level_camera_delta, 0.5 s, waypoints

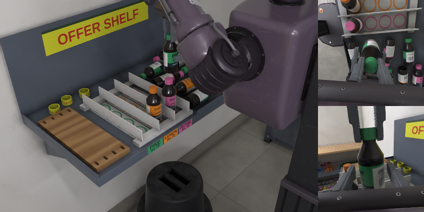R 36 557 1157, -86 0 -50, -50 0 86, 65. L 29 489 1156, 0 100 0, -58 0 82, 25. Base. Camera 743, -1 56 83, 100 2 0

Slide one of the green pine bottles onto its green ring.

R527501519504500496500 L436498485500501500492 B500500500
